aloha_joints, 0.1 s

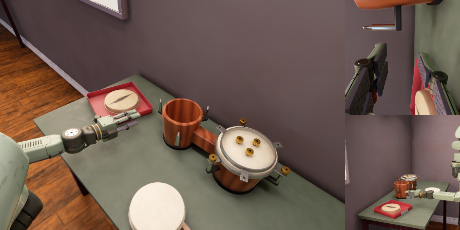R joints -81 73 113 130 18 -10 9, 723 -108 93, 72 -68 -13, -9 9 -99, 41. Torso joints 620. Base. Camera 122 -303 697, 74 4 -68, 12 -99 7
[-1.412, 1.266, 1.977, 2.264, 0.320, -0.179, 0.153, 0.34, 0.620, 0.000, 0.000, 0.000]

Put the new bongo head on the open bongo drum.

[-1.446, 1.208, 1.983, 2.202, 0.365, 0.149, 0.178, 0.34, 0.620, 0.000, 0.000, 0.000]
